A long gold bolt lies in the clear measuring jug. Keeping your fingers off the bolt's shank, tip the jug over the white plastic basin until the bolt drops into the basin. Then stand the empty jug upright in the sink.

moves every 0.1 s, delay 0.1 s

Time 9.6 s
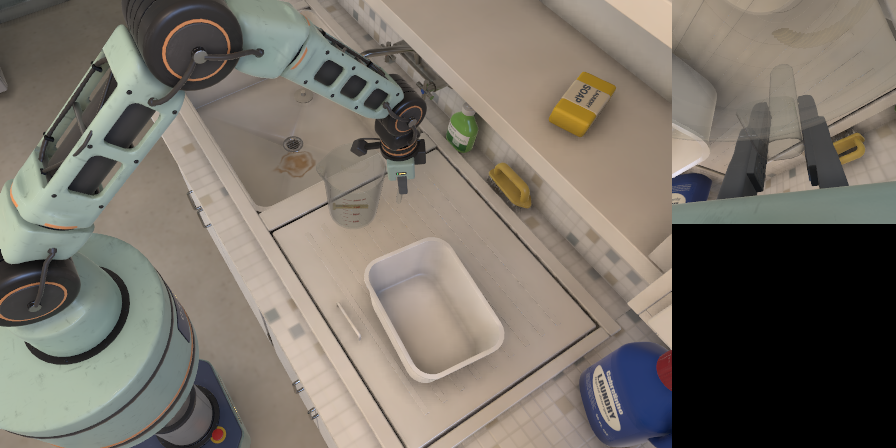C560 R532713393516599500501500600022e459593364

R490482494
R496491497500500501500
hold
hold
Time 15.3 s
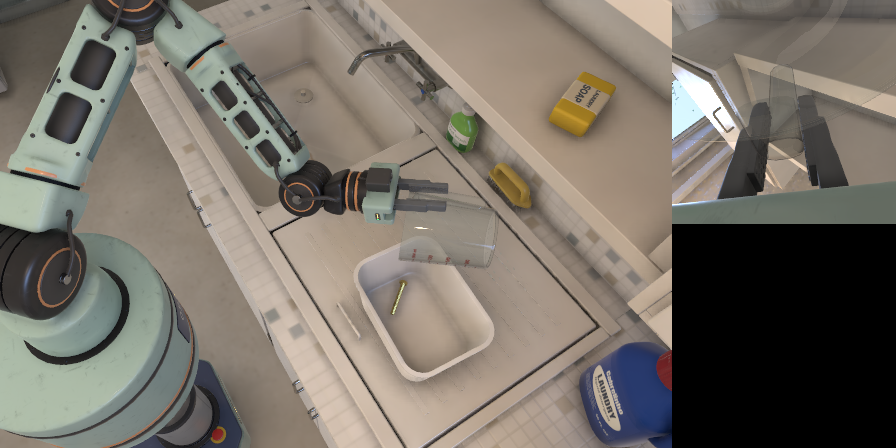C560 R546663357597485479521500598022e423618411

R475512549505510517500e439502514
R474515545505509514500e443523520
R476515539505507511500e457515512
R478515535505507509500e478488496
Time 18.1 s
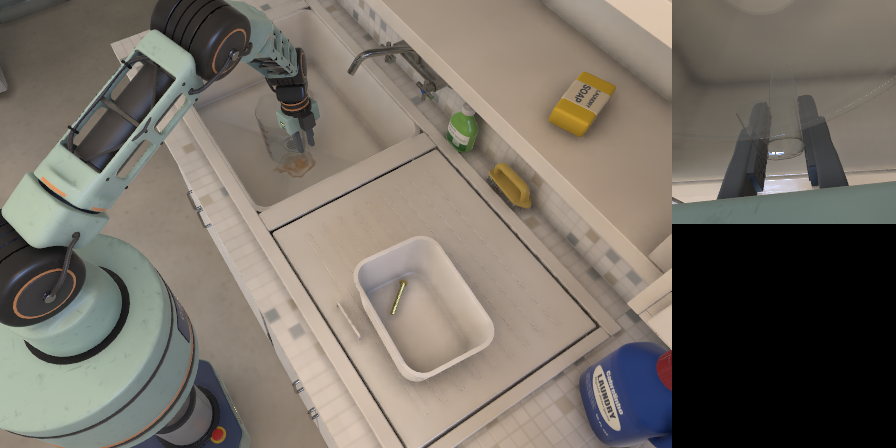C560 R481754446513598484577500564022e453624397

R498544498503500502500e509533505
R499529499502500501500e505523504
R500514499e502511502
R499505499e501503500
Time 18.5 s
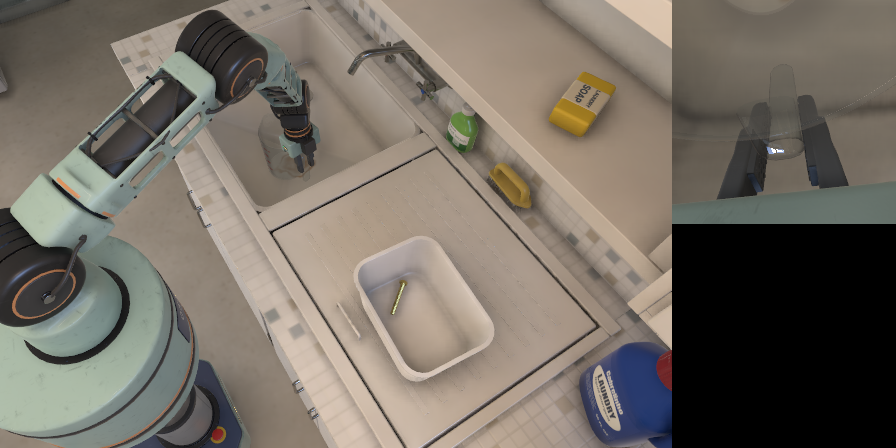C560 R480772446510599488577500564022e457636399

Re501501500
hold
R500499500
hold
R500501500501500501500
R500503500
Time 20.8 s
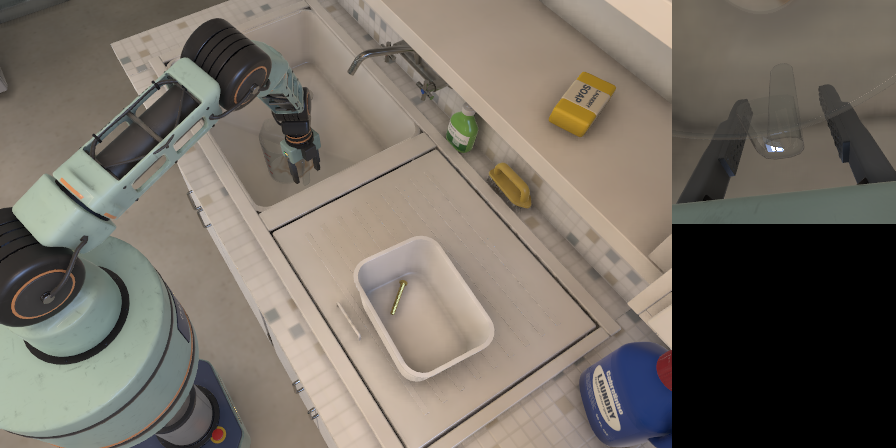C560 R480775446509599489577500564056e458640399

R500494500
R500487500
R500472500
R500456500
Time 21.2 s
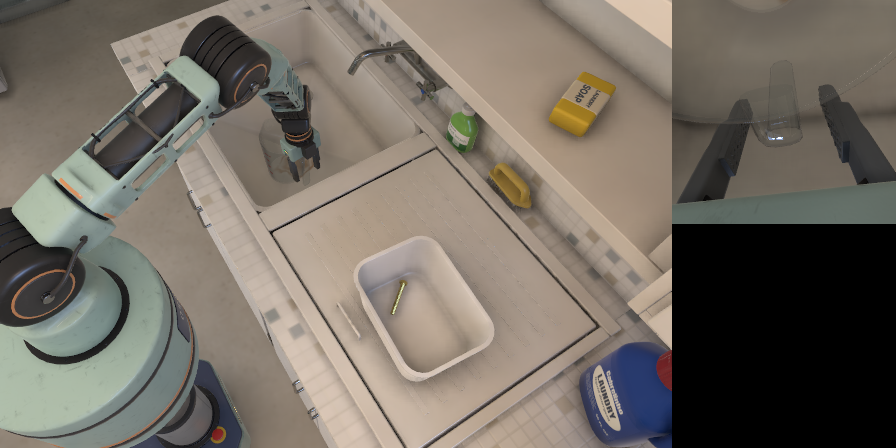C560 R480773446509599489577500564056e458638399

R500443500e495455486
R500437500e493453484
R499437500e492455483
R500439500
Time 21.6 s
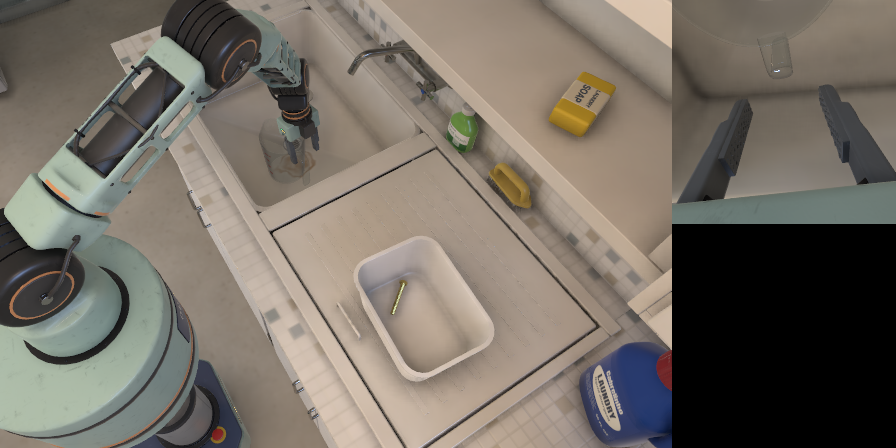C560 R480752446510599489577500564056e456623394

R500449499
R500463499
R499479500
R500490500
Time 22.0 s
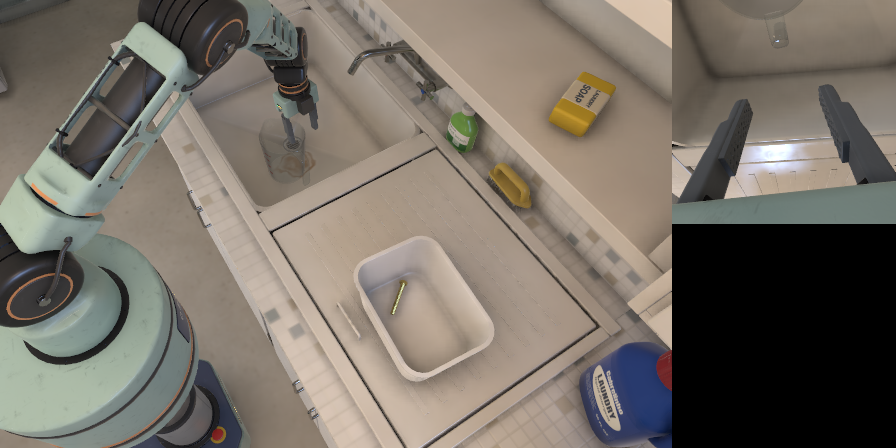C560 R480734446509599489577500564056e454610388

hold
hold
hold
hold
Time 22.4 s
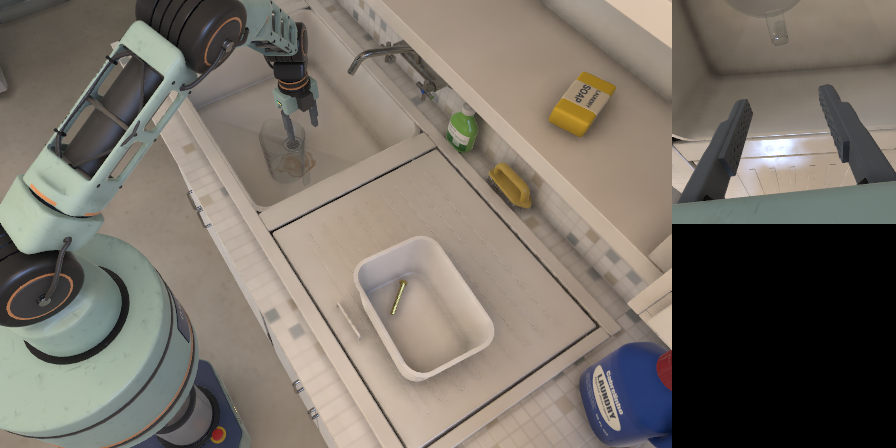C560 R480733446509599489577500564056e454609387

hold
hold
hold
hold
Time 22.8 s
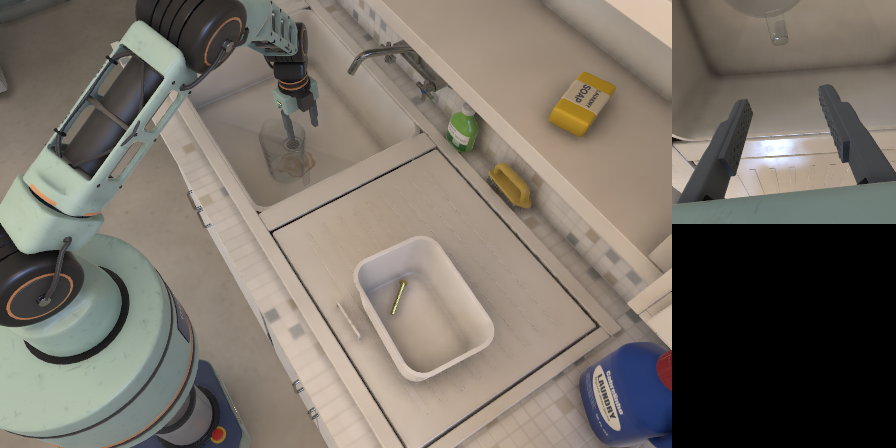C560 R480733446509599489577500564056e454609387

hold
hold
hold
hold
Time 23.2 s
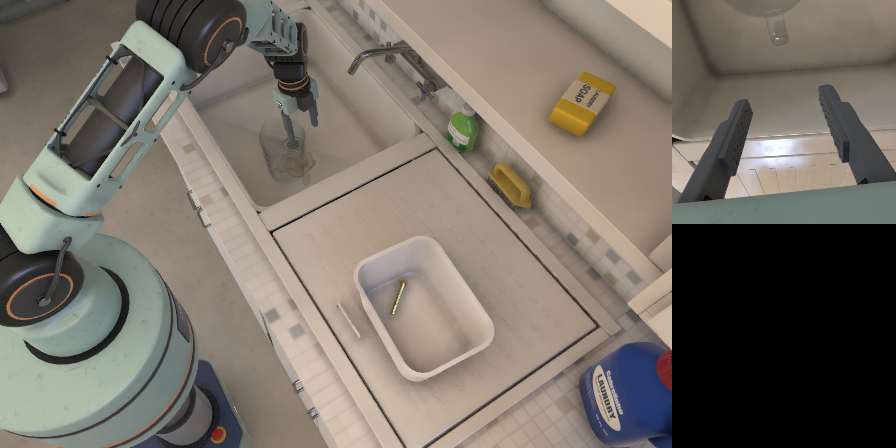C560 R480733446509599489577500564056e454609387

done
